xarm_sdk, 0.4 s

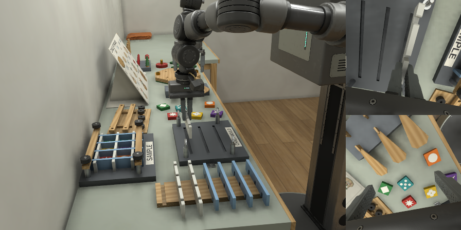R 440 -310 924, 0 0 -100, -87 50 0, 110. L 532 75 867, 0 0 -100, 100 -9 0, 7. Base. Camera 735 1076 1304, -14 -91 -39, -98 17 -4
right.set_servo_cartesian([439.9, -310.4, 923.6, -179.9, 0.1, -120.1])
right.set_gripper_position(850)
left.set_servo_cartesian([531.9, 74.6, 867.0, 179.9, -0.1, 84.7])
left.set_gripper_position(56)
base.move(0.0, 0.0, 0.0)

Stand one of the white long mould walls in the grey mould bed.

right.set_servo_cartesian([440.3, -309.4, 923.8, -179.8, 0.1, -120.1])
left.set_servo_cartesian([530.5, 71.0, 842.1, 180.0, 0.5, 84.7])
left.set_gripper_position(0)
